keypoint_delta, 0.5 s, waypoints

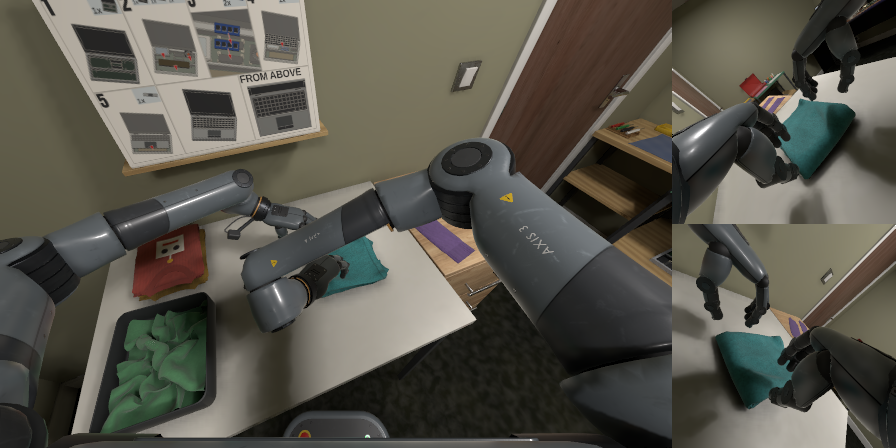R -24 556 309, 19 96 23, 52 -29 80, 36, tips 17 20 124, 26 73 125, 6 73 125, -15 73 121. L -91 562 428, 31 95 0, -95 31 3, 36, tips 17 -21 124, 26 -73 125, 6 -73 125, -15 -74 121. Base. Head 0 49. Camera 640, 0 75 66, 100 0 0

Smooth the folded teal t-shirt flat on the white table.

R475512503507497509517496489t500500500i500500500m500500500r500500500 L496509499510498500501499497t500500500i500500500m500500500r500500500 B500500500
